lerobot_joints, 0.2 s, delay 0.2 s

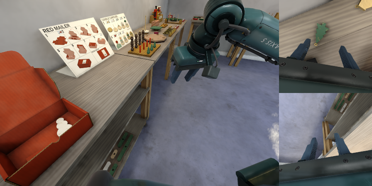R joints 97 65 -69 126 -90 101 -118, 407 -257 181, 35 -1 -94, 4 100 0, 45. L joints 125 72 -123 73 -85 76 -165, 510 561 122, 29 9 -95, 27 -96 0, 76. Torso joints 270. Base. Camera 111 -24 407, 74 -21 -64, -28 -96 0
{"right_j1.pos": 96.7, "right_j2.pos": 64.6, "right_j3.pos": -69.2, "right_j4.pos": 125.8, "right_j5.pos": -90.4, "right_j6.pos": 100.7, "right_j7.pos": -117.7, "right_grip.pos": 41, "left_j1.pos": 124.6, "left_j2.pos": 71.5, "left_j3.pos": -123.1, "left_j4.pos": 73.3, "left_j5.pos": -84.9, "left_j6.pos": 75.8, "left_j7.pos": -165.1, "left_grip.pos": 69, "t1.pos": 269.6, "forward.pos": 0.0, "left.pos": 0.0, "turn_left.pos": 0.0}

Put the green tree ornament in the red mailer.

{"right_j1.pos": 96.6, "right_j2.pos": 64.6, "right_j3.pos": -69.2, "right_j4.pos": 125.8, "right_j5.pos": -90.4, "right_j6.pos": 100.7, "right_j7.pos": -117.7, "right_grip.pos": 41, "left_j1.pos": 113.9, "left_j2.pos": 65.8, "left_j3.pos": -119.9, "left_j4.pos": 62.3, "left_j5.pos": -82.5, "left_j6.pos": 67.9, "left_j7.pos": -166.9, "left_grip.pos": 69, "t1.pos": 269.6, "forward.pos": 0.1, "left.pos": 0.0, "turn_left.pos": 0.0}
